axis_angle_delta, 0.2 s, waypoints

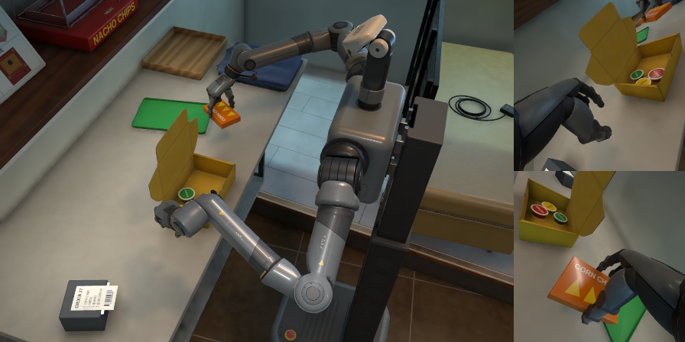R 591 -264 1015, 1 1 -100, 65 76 1, 57, tips 16 -5 124, 28 92 126, 6 45 63, -13 42 57. L 496 327 1041, 16 -9 -98, -81 56 -19, 24, tips 17 -18 124, 26 -74 125, 6 -44 75, -13 -41 67. Base. Camera -23 1154 2205, 22 -68 -70, -94 -33 2

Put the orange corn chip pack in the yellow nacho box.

right position: 0.5 0.1 -0.3; rotation: -0.17 0.98 0.01 0.3; gripper: 4.1; thumb: 0.0 0.6 0.2; index: -0.1 -0.6 0.1; middle: 0.0 0.0 0.0; ring: 0.0 -0.1 0.1
left position: 0.5 0.1 -0.3; rotation: -0.24 0.97 0.02 0.3; gripper: 2.4; thumb: 0.0 0.0 0.0; index: 0.0 0.0 0.0; middle: 0.0 0.0 0.0; ring: 0.0 0.0 0.0
base: -2.0 0.0 -0.6
